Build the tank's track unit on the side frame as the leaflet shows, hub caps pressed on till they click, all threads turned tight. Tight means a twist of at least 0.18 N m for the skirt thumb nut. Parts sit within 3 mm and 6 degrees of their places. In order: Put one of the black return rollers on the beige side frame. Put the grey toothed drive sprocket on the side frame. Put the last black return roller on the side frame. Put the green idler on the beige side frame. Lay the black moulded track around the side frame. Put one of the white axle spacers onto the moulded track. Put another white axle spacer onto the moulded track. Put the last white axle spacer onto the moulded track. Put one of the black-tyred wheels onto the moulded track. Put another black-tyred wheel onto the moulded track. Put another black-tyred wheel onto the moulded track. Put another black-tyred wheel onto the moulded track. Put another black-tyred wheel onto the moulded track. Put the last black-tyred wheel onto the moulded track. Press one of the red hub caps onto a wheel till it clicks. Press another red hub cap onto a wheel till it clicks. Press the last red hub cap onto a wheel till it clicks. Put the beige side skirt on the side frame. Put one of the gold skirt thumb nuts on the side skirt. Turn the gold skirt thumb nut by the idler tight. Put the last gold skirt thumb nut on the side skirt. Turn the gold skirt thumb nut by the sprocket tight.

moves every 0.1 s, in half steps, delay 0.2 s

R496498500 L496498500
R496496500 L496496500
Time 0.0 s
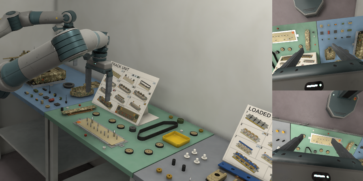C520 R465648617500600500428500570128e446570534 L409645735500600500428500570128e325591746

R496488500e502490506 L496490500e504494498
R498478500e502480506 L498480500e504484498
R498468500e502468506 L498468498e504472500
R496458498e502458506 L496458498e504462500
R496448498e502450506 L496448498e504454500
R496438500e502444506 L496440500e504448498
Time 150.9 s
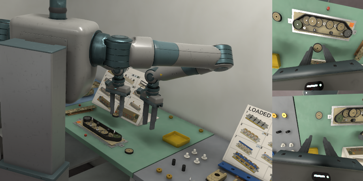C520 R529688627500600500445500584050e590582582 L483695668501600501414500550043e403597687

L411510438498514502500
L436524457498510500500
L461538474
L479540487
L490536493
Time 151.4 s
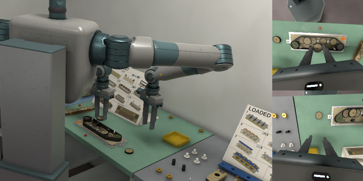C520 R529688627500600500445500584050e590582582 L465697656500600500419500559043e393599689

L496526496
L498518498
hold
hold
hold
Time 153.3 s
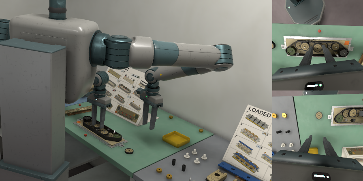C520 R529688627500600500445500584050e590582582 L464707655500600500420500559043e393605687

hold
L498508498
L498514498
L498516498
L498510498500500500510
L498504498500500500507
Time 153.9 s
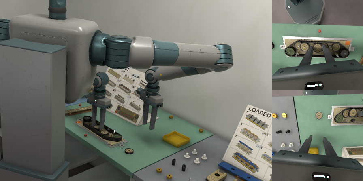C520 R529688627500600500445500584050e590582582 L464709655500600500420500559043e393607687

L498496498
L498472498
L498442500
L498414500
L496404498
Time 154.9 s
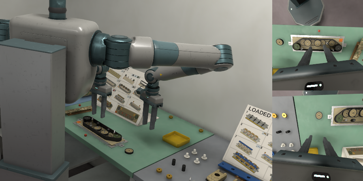C520 R529688627500600500445500584050e590582582 L464689655500600500420500559050e392593690

hold
hold
B500501499
B502506492
B505515478
B509526462
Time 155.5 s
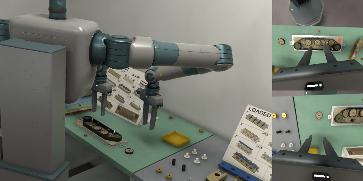C520 R529688627500600500445500584050e589582581 L464688655500600500420500560050e393592691

B513536449
B516543440
B518547433
B518548430
B518546432
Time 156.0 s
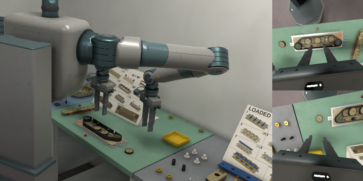C520 R526688620500600500461500592050e576582562 L467688659500600500431500573050e404592708

B516542438
B513536448
B510528460
B506517475
B502508489
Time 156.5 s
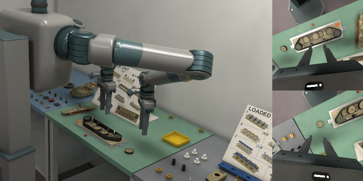C520 R521688611500600500483500599050e558582544 L473688662500600500450500587050e422592724

B499508489
B498517476
B497529461
B497539449
R490494506 B496546439
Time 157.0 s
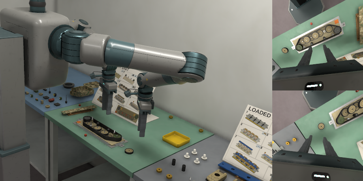C520 R518688605499600500491500600050e547582536 L474688661499600500457500590050e427592727

B496550433
B496551431
B497549433
B497544440
B497536451
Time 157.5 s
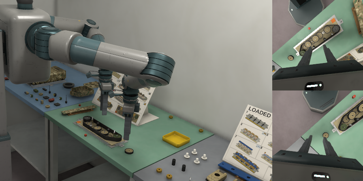C520 R499688594500600500515500599050e511582518 L470688658500600500480500598050e441592732

B498526464
B499515479
B498507490
B495508487
B490517473
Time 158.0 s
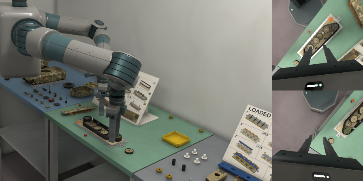C520 R488688588500600500529500596050e492582512 L468688656500600500494500600050e449592733

B484527457
B480536445
L490496506500500498500 B477542437
B476545432
B476545431
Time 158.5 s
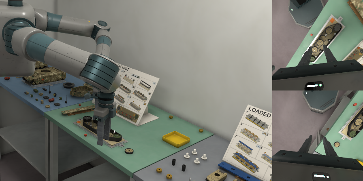C520 R470688579500600500543500591050e459582504 L460688650500600500509500600050e453592729

B477542434
B480537441
B484530452
B488522466
B493512482
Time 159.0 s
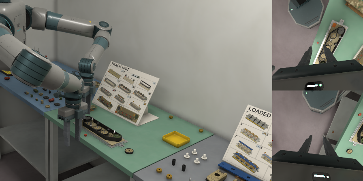C520 R439688572500600500563500578050e412582501 L446688643500600500532500595050e459592721

hold
hold
hold
hold
hold
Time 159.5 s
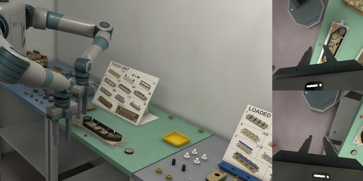C520 R434688572500600500567500575050e405582502 L444688642500600500537500593050e459592720

hold
hold
hold
hold
hold
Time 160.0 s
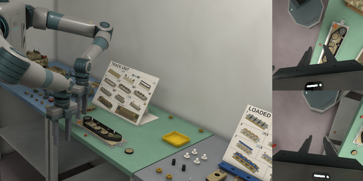C520 R433688572500600500567500575050e405582502 L443688642500600500537500593050e459592720

hold
hold
hold
R527500517500500500510 L494502532500496500480
R556502531500502500500 L487506563500492500500
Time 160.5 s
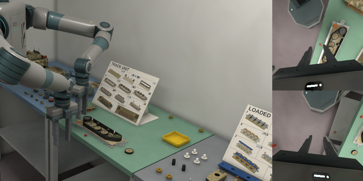C520 R433688572500600500567500575050e405582502 L443688642500600500537500593050e459592720

R589504550 L481512599500486500500
R607504561500504500500 L478514619500484500500
R617504564e592504580 L477516631500482500500
R619504564500504498500e588500582 L475514633500482500500
R621504564500504498500 L473514634500482500500
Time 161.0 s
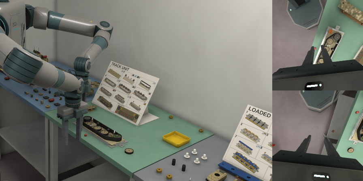C520 R448689580499600500568500574060e419583512 L441690658500600500529500596030e456593738

R621504564500504498500 L473514634500482500500
R621504566500504498500 L473516636500482500500e438496631
R621504566500504498500 L475516635500482500500
R623506566500504498500 L475516633500482502500
R623506564500504498500 L473516634500482502500
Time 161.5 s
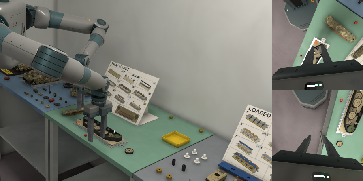C520 R474691593499600500570501572060e436584531 L435693686500600500517500599030e444593766

R619506564500504498500 L473516634502482500500
R615508560500504498500 L473514634502482500500
R597518551500504496500 L475514633502482500500e391480610
R574534538 L476514629500482500500e381486602
R547546522 L478512625500484500500e376490592
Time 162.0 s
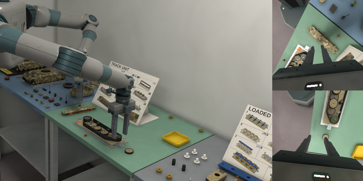C520 R499692607499600500572501570060e447590553 L430697714500600500504500600030e423591792

R526552509 L484510615500488500500e382492578
R510548502 L491512593e414492550
R502536498 L495518566
R500524496 L498524538
R500514496 L499524516
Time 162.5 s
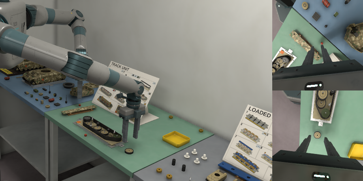C520 R507702611500600500572500569060e448598562 L427700738500600499495501600030e401589807

R498508498 L500518506
L498512500
hold
hold
hold
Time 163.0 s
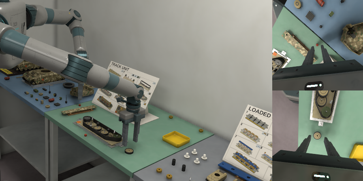C520 R508704611500600500572500569060e448599562 L427704741500600499495501600030e400590807

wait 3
R498498496 L500498494
hold
hold
R496498496 L498498496
hold
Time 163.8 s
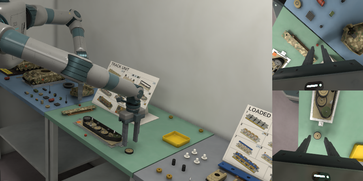C520 R508704611500600500572500569060e448599562 L427705741500600499495501600030e400591807

hold
hold
R498512498
R498528496
R498542496
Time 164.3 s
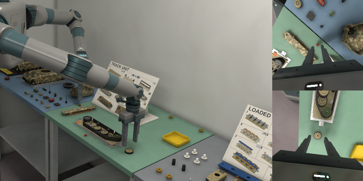C520 R508705611500600500572500569060e448599562 L427705741500600499495501600030e400591807

R498544496
R498542498
R498534498
R498520498
R498510498
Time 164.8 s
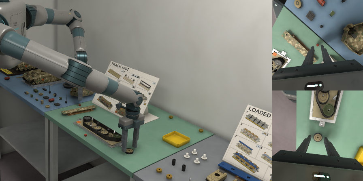C520 R508714610500600500572500569060e447605565 L427705741500600499495501600030e400591807

hold
R498500500500500500460
R498498498500500500460
R496498498500500500460
R498496498500500500490
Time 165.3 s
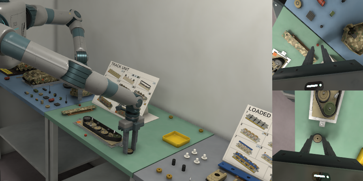C520 R508715610500600500572500569042e447607565 L427705741500600499495501600030e400591807

R498496498500500500490
R498498498500500500490
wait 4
R498470500
R498440500
R498416500
R494410500502502500500e507440476
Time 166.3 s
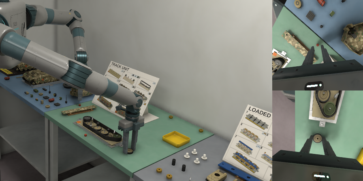C520 R508713610500600500572500569042e448604564 L427705741500600499495501600030e400591807

R484410509500510500500
R473416523500520502500
R450436547500536502500
R429456568500550502500
R414476584500560500500
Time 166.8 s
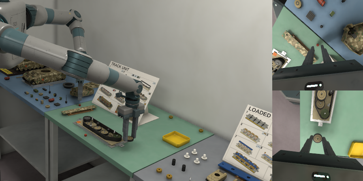C520 R505696613500600500577500564042e449591559 L427705741500600499495501600030e400591807

R408488593500566500500
R405496595502570500500
R403498597502572502500
R403498597502572502500
R403498597500570502500e513506555
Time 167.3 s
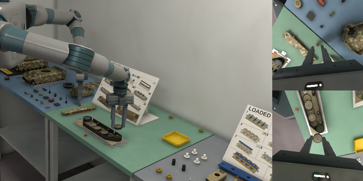C520 R488692631501600499597499524042e450589564 L427705741500600499495501600030e401591807

R403498597500570500500e513510563
R405498597500570500500e511514566
R405498595502570500500e509520568
R408502591502568502500e508520572
R422514576500558502500e503530566
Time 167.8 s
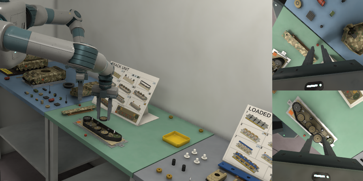C520 R468692651500600499596500473042e453591576 L427705741500600499495501600030e401591807

R439528559500544502500e501534560
R460542538500528500500e496542542
R477550519502516498500
R488546509
R494538500
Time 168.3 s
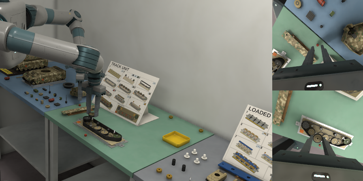C520 R454697665500600499582500442042e453597587 L427705741500600499495501600030e401591807

R498526498
R498516498500500500500
R500508500
hold
R498500498
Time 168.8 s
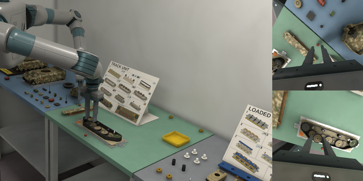C520 R454704666500600500580500441042e452602588 L427705741500600499495501600030e401591807

hold
hold
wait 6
R498500498 L498514498
R498502496 L498530498
R496506496 L496542498
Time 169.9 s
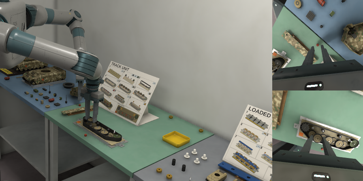C520 R454704666500600500581500441042e452602588 L427705741500600499494501600030e401591807

R498508496 L498544498
R498512498 L498542498
R498514498 L498534498
R496512498 L498522498
hold
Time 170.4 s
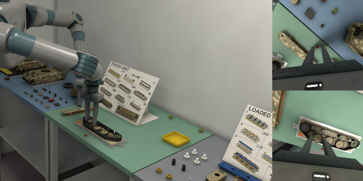C520 R454706665500600500581500441042e452603588 L427714741500600500495500600030e404596804

hold
hold
L498498498502500500470
hold
hold
hold
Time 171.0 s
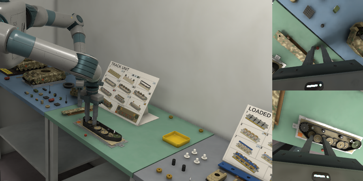C520 R453707665500600500581500441042e451604588 L427716741500600500494500600013e404597804

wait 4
R498506498
R498514498
R498516498
R498510500500500500510 L498494498
R498504500500500500508 L498468498
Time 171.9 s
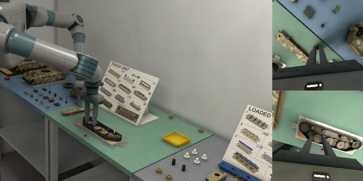C520 R453709665500600500581500441042e451605588 L427716741500600500494500600013e404597804

R498496498 L498438498
R498470496 L500414494e485456517
R498440494 L503410486
R497420480 L512428455500498500500
R496416458 L524452423500496500500
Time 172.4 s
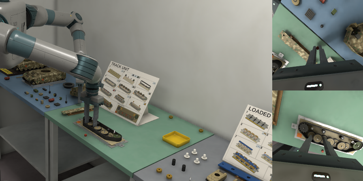C520 R453708665500600500581500441050e452603588 L427706740500600500495500600013e402591806

R494432422e502444422 L537472392500494500500
R495448390e493452396 L542482374500490500500
R491466368e484456381 L543484366500486500500
R489474360 L543484362500486500500
R487478358 L543484362498486500500
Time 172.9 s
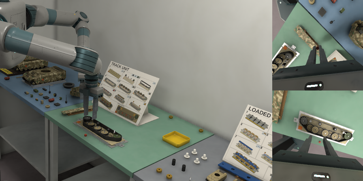C520 R453694652500600500581500441050e452592570 L434698722500600500490500600013e420593794

R489480358 L543484362498486500500e600518379
R489482360 L543484362498484498500e592514377
R489484366 L545484360500484498500
R490486382e449474402 L543484360500484498500
R491488406 L543486364500486500500
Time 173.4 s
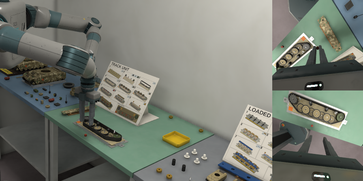C520 R452689623500600500581500441050e443586543 L444695694500600500479500598013e441596770

R495492442 L538498380498488500500
L531514402498490500500
L519534437498492498500
L510548465
L503548486
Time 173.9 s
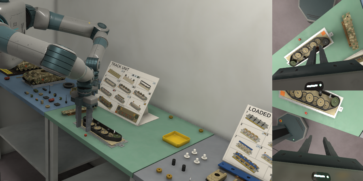C520 R451688608500600500581501441050e437583533 L452695668499600500470499595013e451601748

L500538494
L498526498
L498518500
R498498500
L498504502
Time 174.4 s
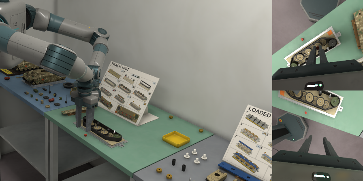C520 R451688608500600500581500441050e437583533 L454703665500600500469500595013e451606745

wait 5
R498498502 L498498502
hold
hold
R498498502 L498498502
hold
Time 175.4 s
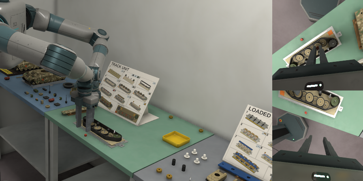C520 R451688608500600500580500441050e437583533 L454704666500600500469500595013e451606745

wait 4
L498502502
L498504502
L498508502
L498510500
L498514500
L498514500
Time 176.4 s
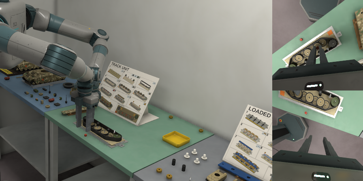C520 R451688608500600500581500441050e437583533 L454705666500600500469500595013e450607745

L498510500
L498506500
L498504502
hold
L498502502
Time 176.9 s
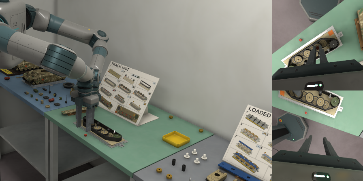C520 R451688608500600500581500441050e437583533 L454708666500600500469500595013e450609745

hold
hold
L498504500
L498508500
L498510500
L498514500
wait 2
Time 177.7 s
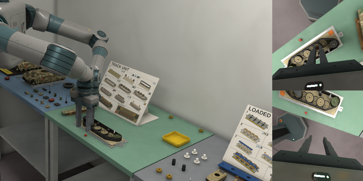C520 R451688608500600500581500441050e437583533 L454708666500600500469500595013e450609745

L498506502
L498502502
L498498502
L498496500
hold
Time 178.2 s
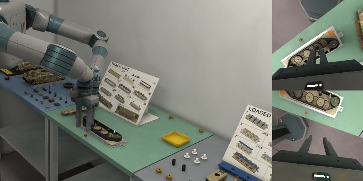C520 R451688608500600500581500441050e437583533 L454708666500600500469500595013e450609745

hold
L498496500500500500500
hold
hold
L498496500500500500510
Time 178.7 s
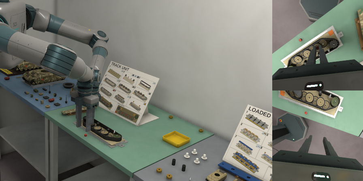C520 R451688608500600500580500441050e437583533 L454708666500600500469500595013e450609745

L498496500500500500507
hold
hold
L498494502
L498468502
L498440504500498500520e508460510
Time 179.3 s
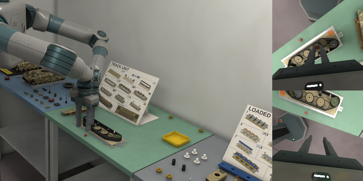C520 R451688608500600500580500441050e437583533 L454708666500600500469500595020e450609745

L501416512500494500500e509444520
L503408526500488500500
L513410553500476500500
R498500506500500498479 L520414581500464500500
R497504528 L525422605500454500500
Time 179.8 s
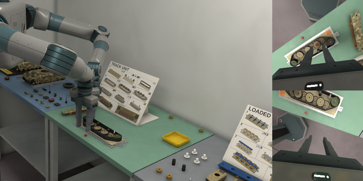C520 R451688608500600500580500441050e437583533 L454694668500600500465500594040e451598750

R495512556 L528426617500448500500
R494518586 L530430623500446502500
R495524604e551532598 L530432625500444502500e439450601
R494526616e550536610 L532434625500444502500
R496528618e546534616 L530434625502444500500
